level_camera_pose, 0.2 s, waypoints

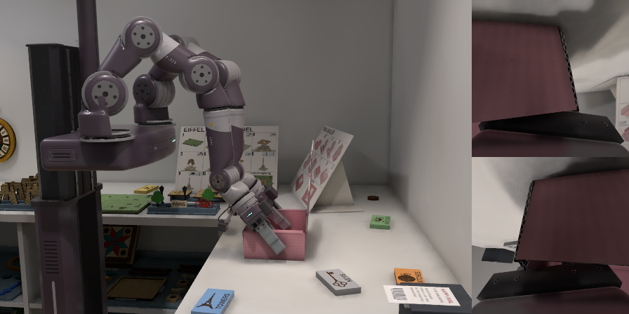R 102 413 1237, 61 75 -25, 17 18 97, 33. L 139 414 1466, 69 72 6, 15 -23 96, 24. Base. Camera 1208, 0 15 99, 100 2 0
R526603559561575475517518597033 L535603616569572506515477596024 B500500500

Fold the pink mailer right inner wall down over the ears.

R525606559562574474518519597033 L535605617570571507515476596020
